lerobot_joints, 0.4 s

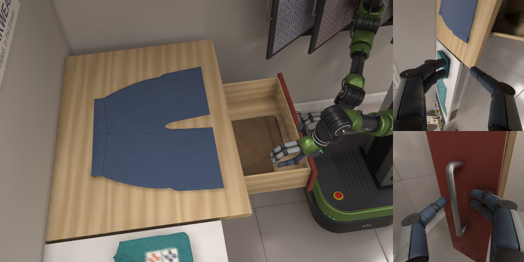R joints -64 -16 94 -19 -69 69, 357 25 70, 87 2 -49, 49 -1 87, 45, tips 0 -32 145, 12 31 146, -12 31 146. L joints 15 0 122 6 -102 -7, 579 321 316, 87 5 -49, -49 -8 -87, 43, tips 0 30 145, 12 -30 146, -12 -30 146. Torso joints 611. Base. Camera 885 1033 1453, -4 -61 -79, -99 13 -5
{"right_j1.pos": -64.0, "right_j2.pos": -15.9, "right_j3.pos": 94.3, "right_j4.pos": -19.1, "right_j5.pos": -68.6, "right_j6.pos": 68.8, "right_grip.pos": 36, "right_thumb_x.pos": 0.0, "right_thumb_y.pos": -31.5, "right_thumb_z.pos": 145.2, "right_index_x.pos": 11.5, "right_index_y.pos": 31.1, "right_index_z.pos": 146.4, "right_middle_x.pos": -11.5, "right_middle_y.pos": 30.9, "right_middle_z.pos": 146.5, "left_j1.pos": 14.8, "left_j2.pos": -0.3, "left_j3.pos": 122.0, "left_j4.pos": 5.9, "left_j5.pos": -101.8, "left_j6.pos": -7.3, "left_grip.pos": 34, "left_thumb_x.pos": 0.0, "left_thumb_y.pos": 30.1, "left_thumb_z.pos": 144.9, "left_index_x.pos": 11.5, "left_index_y.pos": -29.8, "left_index_z.pos": 145.9, "left_middle_x.pos": -11.5, "left_middle_y.pos": -29.8, "left_middle_z.pos": 145.9, "t1.pos": 610.6, "forward.pos": 0.0, "left.pos": 0.0, "turn_left.pos": 0.0}

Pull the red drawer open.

{"right_j1.pos": -63.9, "right_j2.pos": -13.7, "right_j3.pos": 91.6, "right_j4.pos": -19.1, "right_j5.pos": -68.5, "right_j6.pos": 68.8, "right_grip.pos": 36, "right_thumb_x.pos": 0.0, "right_thumb_y.pos": -31.3, "right_thumb_z.pos": 145.1, "right_index_x.pos": 11.5, "right_index_y.pos": 30.8, "right_index_z.pos": 146.4, "right_middle_x.pos": -11.5, "right_middle_y.pos": 31.4, "right_middle_z.pos": 146.4, "left_j1.pos": 15.4, "left_j2.pos": 0.2, "left_j3.pos": 121.3, "left_j4.pos": 6.2, "left_j5.pos": -101.7, "left_j6.pos": -7.7, "left_grip.pos": 31, "left_thumb_x.pos": 0.0, "left_thumb_y.pos": 28.1, "left_thumb_z.pos": 144.9, "left_index_x.pos": 11.5, "left_index_y.pos": -27.8, "left_index_z.pos": 145.9, "left_middle_x.pos": -11.5, "left_middle_y.pos": -27.8, "left_middle_z.pos": 145.9, "t1.pos": 610.2, "forward.pos": -0.4, "left.pos": -0.7, "turn_left.pos": -0.1}
